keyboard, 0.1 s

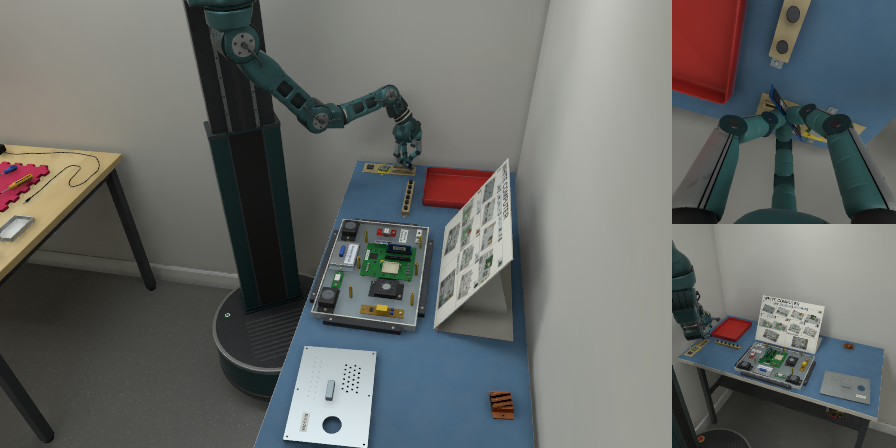R 197 971 1589, 1 100 4, -93 -1 38, 0, tips 0 -6 151, 9 5 152, -5 3 152. Base. Camera 1043, -3 62 79, 100 5 0

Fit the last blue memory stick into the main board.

> d1 r2 s11 e8 z44
